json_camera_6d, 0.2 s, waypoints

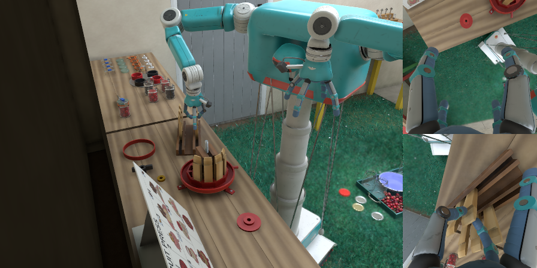R -28 -79 1477, 3 75 66, -100 4 1, 17, tips 0 -15 123, 96 0 109, 0 16 123, -96 0 109. L 295 -82 899, 3 85 52, -70 -35 62, 126, tips 0 73 123, 73 0 123, 0 -73 123, -73 0 123. Base. Camera 1664, -3 -85 -53
{"right": {"position": [-0.028, -0.079, 1.477], "rotation": [0.018, 0.655, -0.755, -0.999, 0.037, 0.008], "gripper": 0.017, "thumb": [0.000, -0.015, 0.123], "index": [0.096, 0.000, 0.109], "middle": [0.000, 0.016, 0.123], "ring": [-0.096, 0.000, 0.109]}, "left": {"position": [0.295, -0.082, 0.899], "rotation": [-0.709, 0.387, -0.590, -0.705, -0.353, 0.615], "gripper": 0.126, "thumb": [0.000, 0.073, 0.123], "index": [0.073, 0.000, 0.123], "middle": [0.000, -0.073, 0.123], "ring": [-0.073, 0.000, 0.123]}, "base": [0.000, 0.000, 0.000]}

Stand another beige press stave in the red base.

{"right": {"position": [-0.028, -0.079, 1.477], "rotation": [0.027, 0.654, -0.756, -0.999, 0.041, 0.000], "gripper": 0.017, "thumb": [0.000, -0.015, 0.123], "index": [0.096, 0.000, 0.110], "middle": [0.000, 0.016, 0.123], "ring": [-0.095, 0.000, 0.109]}, "left": {"position": [0.295, -0.082, 0.899], "rotation": [-0.708, 0.398, -0.583, -0.705, -0.358, 0.612], "gripper": 0.126, "thumb": [0.000, 0.073, 0.123], "index": [0.073, 0.000, 0.123], "middle": [0.000, -0.073, 0.123], "ring": [-0.073, 0.000, 0.123]}, "base": [0.001, 0.000, 0.000]}
